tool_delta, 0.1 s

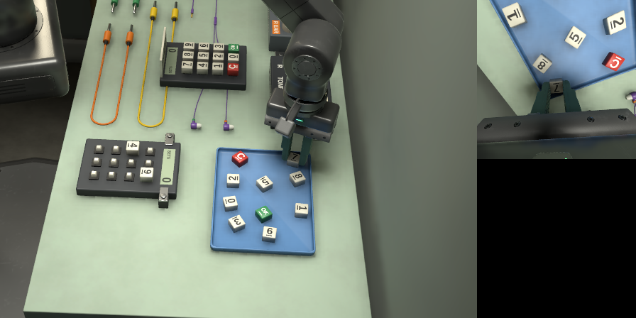R 145 928 856, -1 100 0, -94 -1 33, 20. Camera 954, 4 74 67, 100 -5 0

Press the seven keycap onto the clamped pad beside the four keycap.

R500501484500500500480
